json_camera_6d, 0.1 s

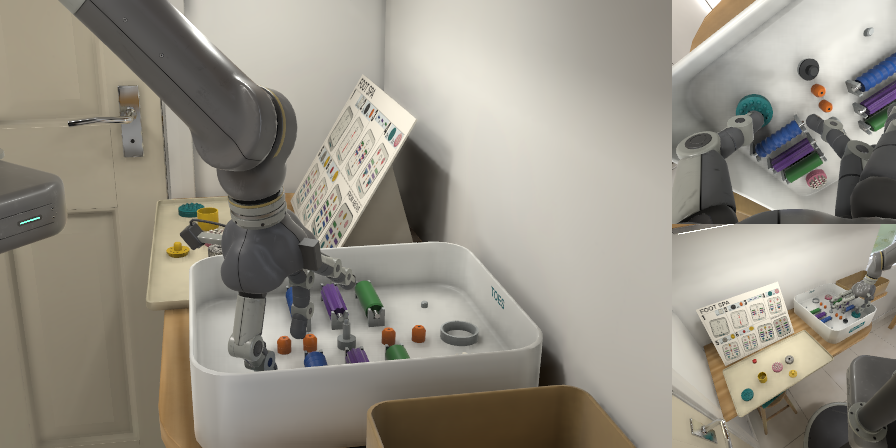R -63 140 962, 10 85 51, 42 -50 76, 55, tips 0 -39 174, 30 125 157, 0 40 178, -30 124 157. Base. Camera 539, 0 -94 -34
{"arm": {"position": [-0.063, 0.140, 0.962], "rotation": [-0.903, -0.139, 0.407, 0.418, -0.505, 0.755], "gripper": 0.055, "thumb": [0.000, -0.039, 0.174], "index": [0.030, 0.125, 0.157], "middle": [0.000, 0.040, 0.178], "ring": [-0.030, 0.124, 0.157]}, "base": [0.000, 0.000, 0.000]}

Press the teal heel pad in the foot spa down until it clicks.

{"arm": {"position": [-0.063, 0.154, 0.970], "rotation": [-0.904, -0.141, 0.403, 0.414, -0.521, 0.746], "gripper": 0.060, "thumb": [0.000, -0.044, 0.176], "index": [0.030, 0.125, 0.157], "middle": [0.000, 0.040, 0.178], "ring": [-0.030, 0.124, 0.157]}, "base": [0.000, 0.000, 0.000]}
